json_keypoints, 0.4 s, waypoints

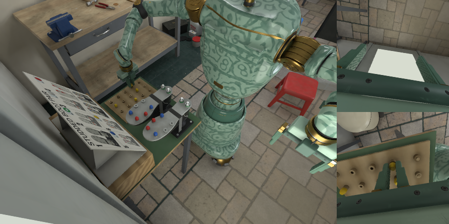R 449 -381 31, 0 0 -100, -100 -5 0, 14. L 407 412 307, 0 0 -100, 0 100 0, 110. Base. Camera 804 332 830, -38 -43 -82, -73 69 -2
{"right": {"points": [448.8, -380.3, 151.0, 465.6, -379.7, 31.0, 431.5, -381.5, 31.1]}, "left": {"points": [406.7, 411.6, 426.9, 406.6, 476.7, 307.0, 406.7, 346.7, 306.8]}, "base": [0.0, 0.0, 0.000]}

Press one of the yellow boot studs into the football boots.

{"right": {"points": [474.9, -279.4, 264.3, 484.5, -279.1, 144.3, 464.4, -280.1, 144.4]}, "left": {"points": [406.6, 411.8, 426.9, 406.6, 476.9, 306.9, 406.7, 346.9, 306.8]}}
